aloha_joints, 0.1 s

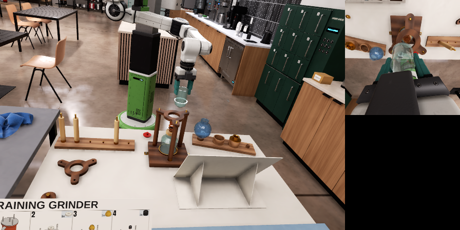R joints -110 84 94 76 -85 -85 -7, 526 518 387, 0 1 -100, 65 -76 0, 58. Torso joints 601. Base. Camera 1576 794 818, -85 -25 -47, -35 92 15
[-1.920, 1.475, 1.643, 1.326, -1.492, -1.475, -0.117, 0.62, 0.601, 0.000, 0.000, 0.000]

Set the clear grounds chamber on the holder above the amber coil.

[-1.919, 1.474, 1.642, 1.322, -1.493, -1.476, -0.115, 0.51, 0.601, -0.002, -0.007, -0.016]
